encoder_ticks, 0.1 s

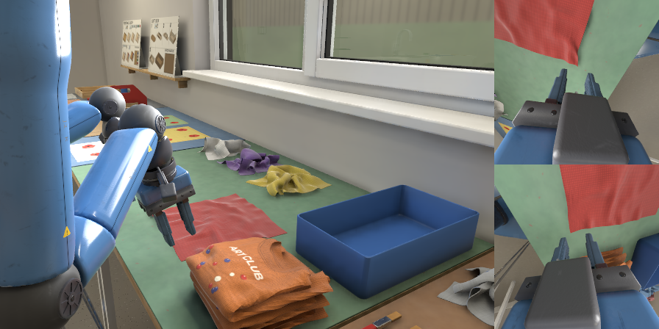R joints -47 -16 134 -11 -108 -47, 294 -45 843, 25 0 -97, 97 0 25, 35. L joints -6 -29 143 -1 -100 -85, 296 198 844, 24 0 -97, -97 0 -24, 37. Torso joints 638. Base. Camera 41 -688 1209, 51 80 -32, 84 -54 0
1512,1868,3572,1922,817,1509,35,1980,1720,3673,2034,909,1086,37,638,0,0,2048

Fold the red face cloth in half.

1528,1880,3562,1929,813,1502,35,1978,1741,3660,2033,895,1085,37,638,0,0,2048
